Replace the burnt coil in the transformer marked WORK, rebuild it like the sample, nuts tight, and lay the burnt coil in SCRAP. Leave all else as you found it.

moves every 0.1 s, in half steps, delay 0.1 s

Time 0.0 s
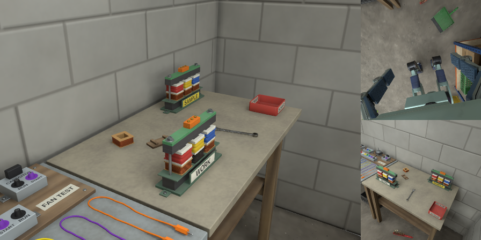C524 R628582404500600499546500589138e701494359

hold
B502500499
B508502496
B516503491
B524505487
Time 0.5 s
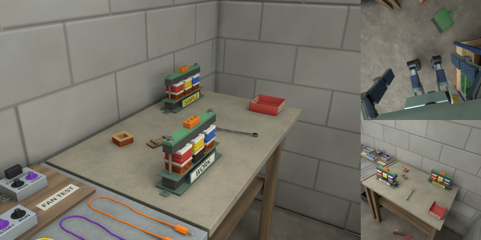C524 R626582406500600500547500588138e700494359

B532506483
B539507479
B545508475
B551509471
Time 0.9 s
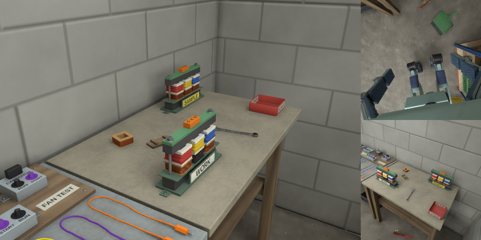C524 R613582417500600499553500585138e683494366

B557510469
B562511467
B565512464
B568512462
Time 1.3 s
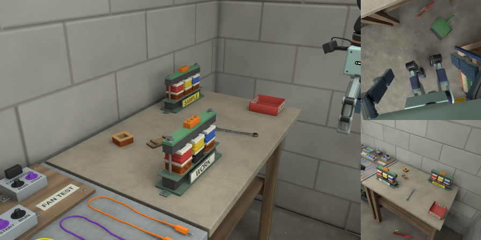C524 R595582435500600499561500579138e660494378

B570512462
B570511462
B570511461
B569512462
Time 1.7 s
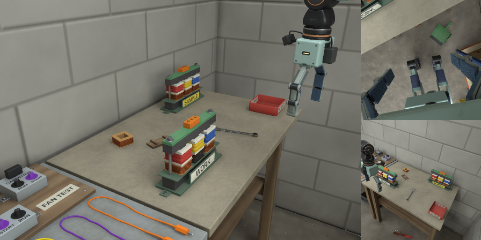C524 R577582460500600499570500572138e634494395

B568512463
B565511465
B562510466
B557510468
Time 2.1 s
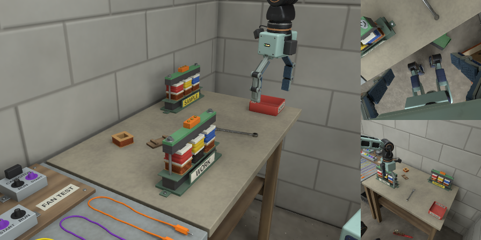C524 R563582483500600499577500564138e613494413

B552510471
B545508475
B539507479
B532506483
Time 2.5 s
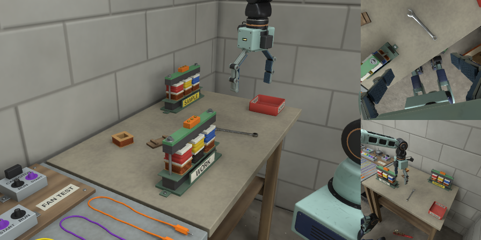C524 R554582502500600499582500557138e598494428

B524505487
B517503490
B509502495
hold
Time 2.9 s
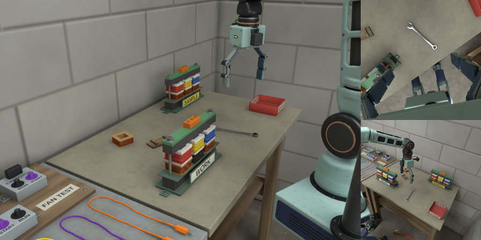C524 R551582509500600499583500555138e593494433

hold
hold
hold
hold
R485496487500524500460
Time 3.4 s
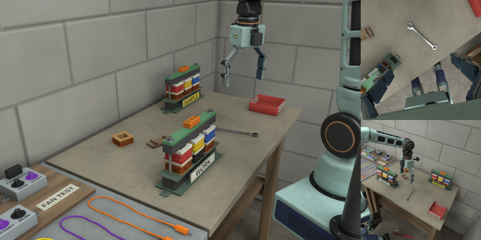C524 R551582509500600499583500555138e593494433

R468494475500550500460
R456490464500570500460
R449490458500580500500
R445488455501584502500
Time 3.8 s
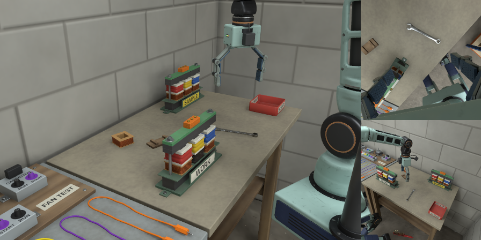C524 R545581504500600499597500525138e593494432

R442488455499588503500
R445488455499588503500
R445490455498588501460
R448488456498586501460
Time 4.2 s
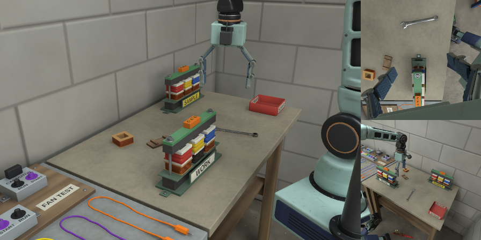C524 R533578495500600500593500462119e592493430

R451490459501580502460
R459492466501566502460
R471494476498546501460
R486496489498526501462
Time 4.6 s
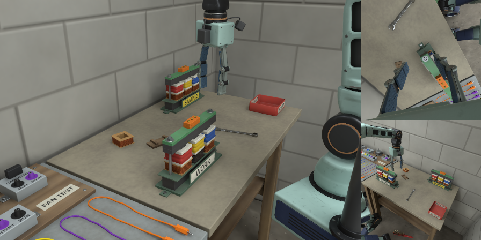C524 R522576485500600500553500415054e590494430

hold
R500500500
hold
R500504500
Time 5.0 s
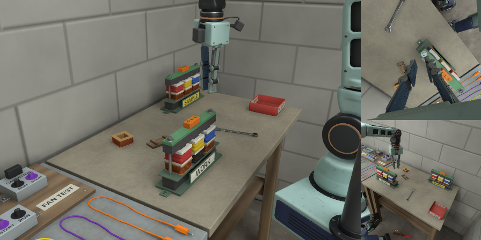C524 R521575484500600500547500412024e590494430

R505524496
R506546490
R508558489
R506556490500502500500
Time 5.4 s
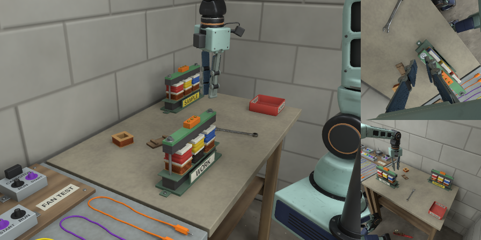C524 R522582483500600500547500412024e590494430

R504542494
R501526497
R500512500
hold
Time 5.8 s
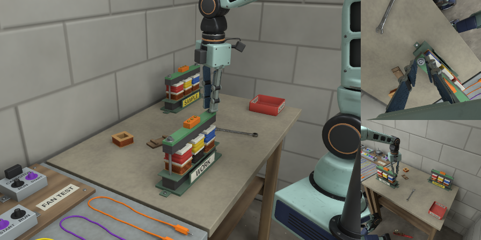C524 R523590482500600500546500411023e589494431

hold
R500500500500500500476
hold
hold
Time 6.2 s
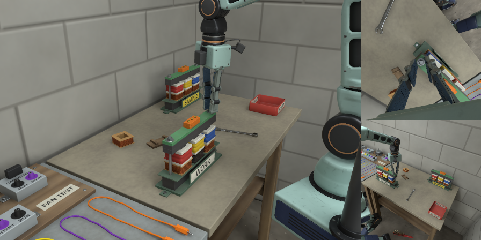C524 R522590482500600500546500411019e589494431

hold
hold
hold
hold
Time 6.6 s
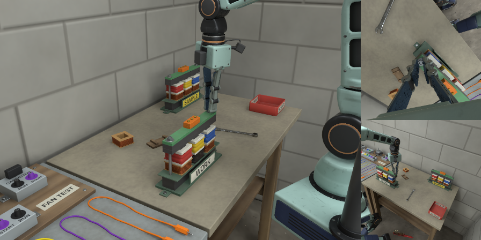C524 R522590482500600500546500411012e589494431

hold
R500500500500456500500
R500500500500414500500
R500500500502398499500
R500500500502398499500
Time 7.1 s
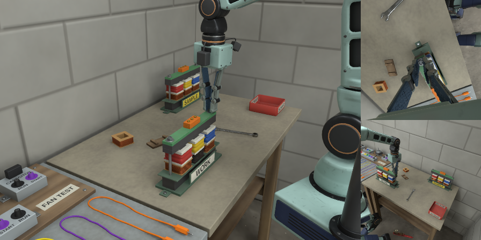C524 R522590482500600500577500437012e589494431

R500500500500396500500
R500500500500396500500
R500500500502398499500
R500500500502396499500
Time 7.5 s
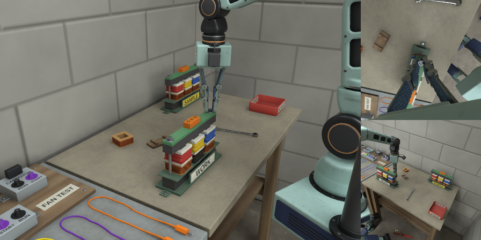C524 R522590482500600500598500518012e590494430

R500500500501398497500
R501500502501398497500
R501500502499398498500
R503500501500396500500
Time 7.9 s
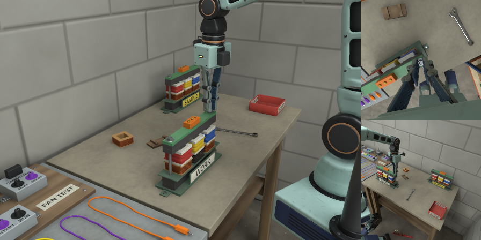C524 R522590482500600500558500581012e589494431

R503500501502396499500
R503500501502396499500
R501500502502398499500
R501500502502396499500
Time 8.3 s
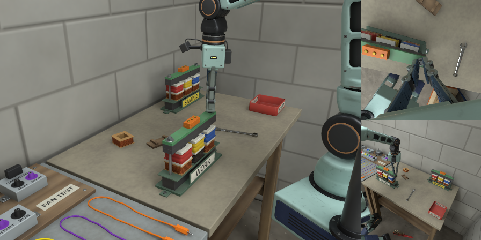C524 R522590482499600500494500600012e590494431

R501500502502396499500
R501500502502396499500
R501500502502396499500
R501500502502396499500
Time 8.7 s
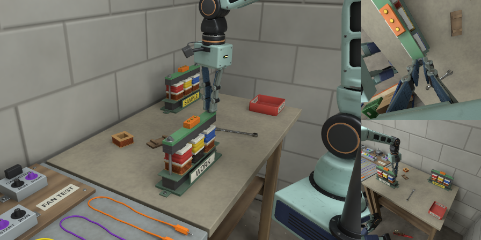C524 R522590482500600499427500568012e590494431

R501500502502396499500
R501500502502396499500
R501500502502398499500
R501500502502404499500
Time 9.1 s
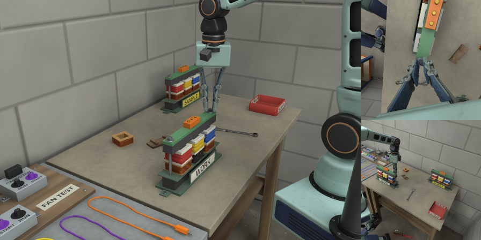C524 R522590482500600499401500489012e590494431

R501500502502438499500
hold
hold
hold
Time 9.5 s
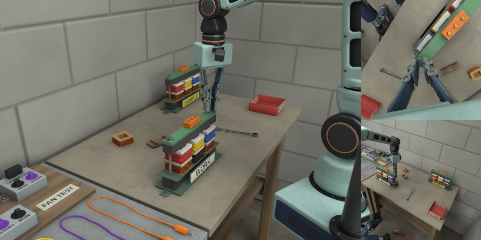C524 R522590482500600500407500462012e590494431

R501500502500500500510
hold
hold
hold
R499500498500524500500
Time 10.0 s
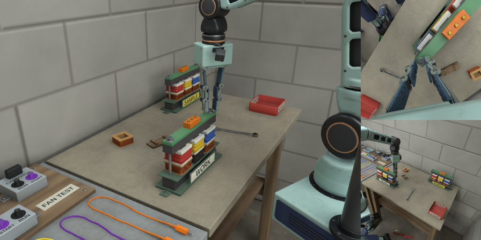C524 R523590482500600499408500462022e590494431

R499500498500566500500
R500500500500598500500
R500500500500608500500
R500500500500608500500
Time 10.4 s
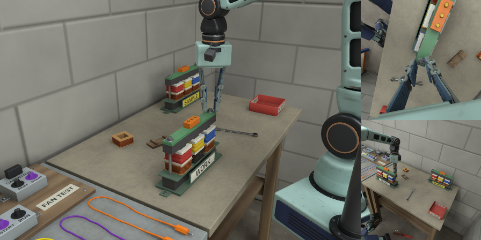C524 R523590482500600500400500503022e590494431

R500500500500608500500
R500500500500606500500
R500500500501610502500
R500500500501608502500
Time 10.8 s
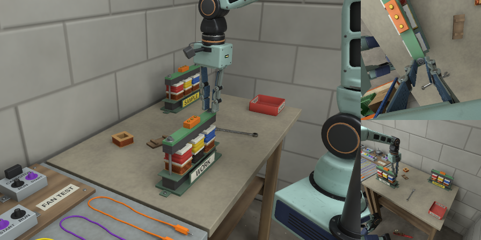C524 R522590482500600500441500581022e590494431

R500500500498606501500
R500500500498608501500
R500500500498608501500
R500500500500610500500
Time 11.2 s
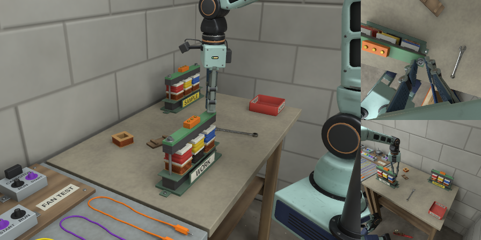C524 R523590482500600500518500598022e590494431

R498500501500606500500
R500500500500606500500
R500500500499608503500
R500500500499610503500
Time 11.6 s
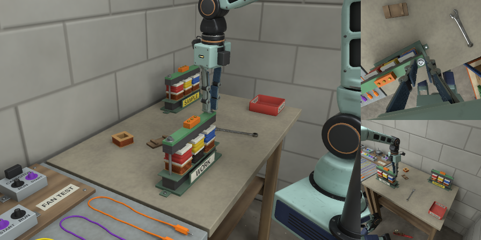C524 R522590482500600500583500556022e590494431

R500500500500608500500
R500500500500608500500
R500500500498606501500
R500500500498608501500
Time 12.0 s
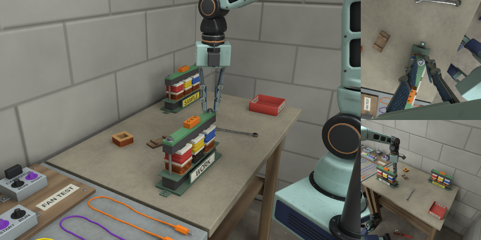C524 R522590482500600500598500479022e590494431

R500500500500608500500
R500500500500610500500
R500500500501606502500
R500500500501606502500
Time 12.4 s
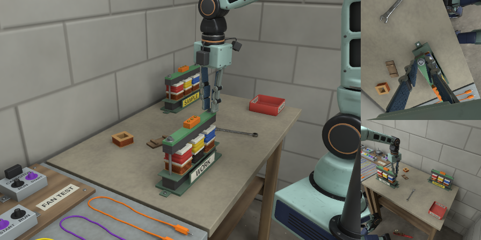C524 R522590482500600500560500420022e589494431

R500500500498606501500
R500500500498582501500
R500500500500542500500
hold
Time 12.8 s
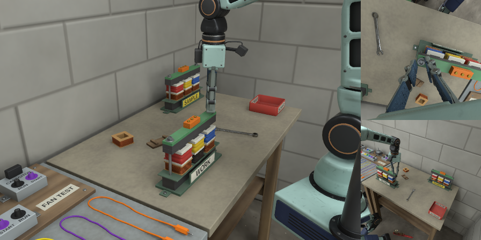C524 R522590482500600500488500401022e590494430

hold
R500500500500500500478
hold
hold
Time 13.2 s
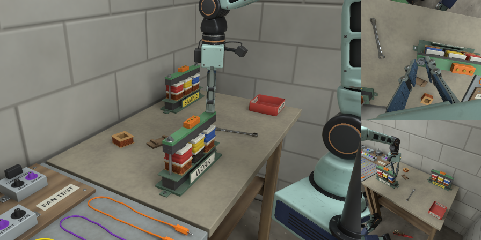C524 R523590482500600500486500401018e590494430

hold
hold
hold
R500500500500476500500
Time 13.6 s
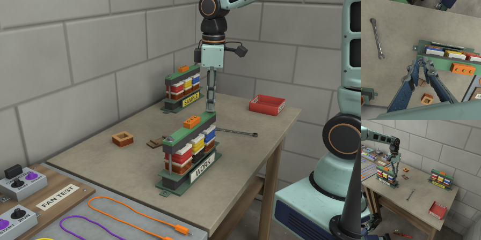C524 R522590482500600500486500401012e590494430

R500500500500432500500
R500500500500402500500
R500500500502392499500
R500500500502394499500
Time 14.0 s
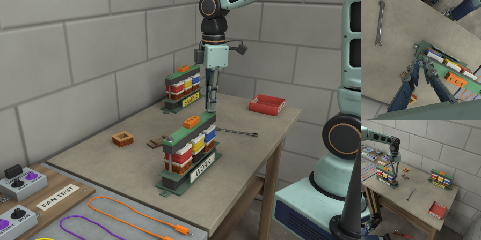C524 R523590482500600500529500404012e590494430

R500500500500394500500
R500500500500392500500
R500500500502392499500
R500500500502394499500
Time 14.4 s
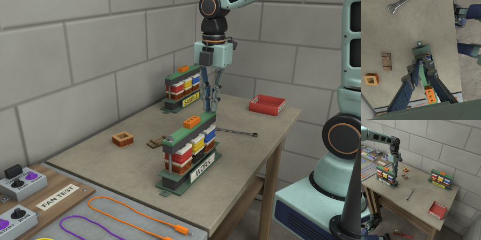C524 R522590482500600500589500455012e590494430

R500500500501392497500
R500500500501392497500
R500500500500392500500
R500500500500390500500
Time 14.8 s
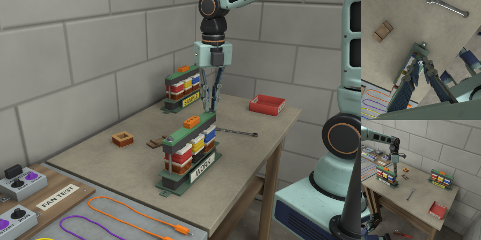C524 R522590482500600500595500532012e590494431

R500500500502390499500
R500500500502392499500
R500500500501394497500
R501500502501394497500
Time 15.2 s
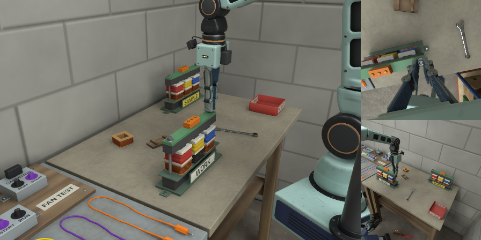C524 R522590482500600500533500594012e590494431

R501500502502392499500
R501500502500390500500
R501500502500392500500
R501500502502392499500
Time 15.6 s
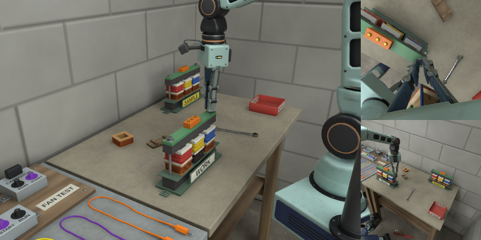C524 R522590482500600499455500589012e590494431

R501500502502392499500
R501500502502390499500
R501500502502392499500
R501500502502392499500
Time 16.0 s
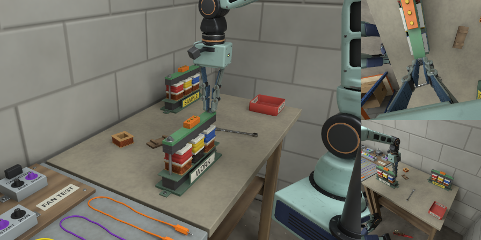C524 R522590482500600500408500539012e590494431

R501500502502390499500
R501500502502416499500
R501500502500460500500
hold
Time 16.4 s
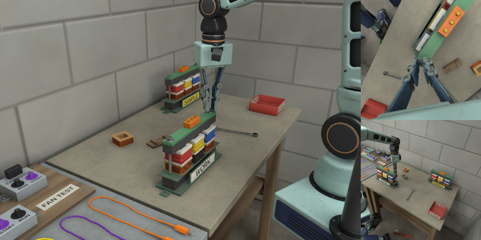C524 R522590482500600500407500463012e590494431

hold
R501500502502500499510
hold
hold
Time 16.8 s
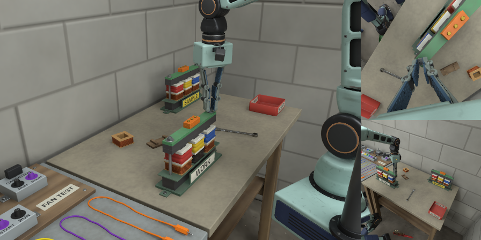C524 R523590482500600500408500461018e590494431

hold
R499500498500508500500
R499500498498546501500
R500500500498586501500
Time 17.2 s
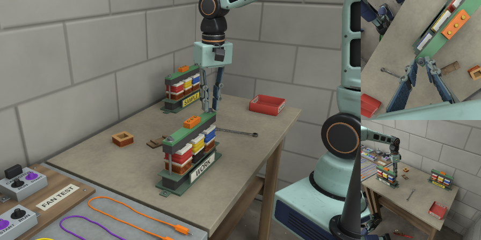C524 R523590482500600500407500463022e590494431

R500500500500604500500
R500500500500608500500
R500500500500606500500
R500500500501606502500
